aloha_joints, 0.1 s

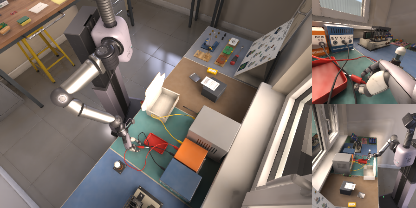R joints 93 124 33 120 -29 41 -6, 265 -464 12, 66 8 -74, 13 -99 0, 14, tips 13 21 105, 13 58 105, 5 37 62, -9 33 55. Torso joints 808. Base. Camera 464 -732 1003, -14 49 -86, 98 21 -4
[1.620, 2.161, 0.575, 2.088, -0.502, 0.712, -0.103, 0.17, 0.013, 0.021, 0.105, 0.013, 0.058, 0.105, 0.005, 0.037, 0.062, -0.009, 0.033, 0.055, 0.808, 0.000, 0.000, 0.000]

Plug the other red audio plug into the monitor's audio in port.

[1.631, 2.147, 0.566, 2.080, -0.496, 0.719, -0.101, 0.18, 0.013, 0.020, 0.105, 0.012, 0.058, 0.105, 0.005, 0.037, 0.063, -0.009, 0.034, 0.055, 0.808, 0.000, 0.000, 0.000]
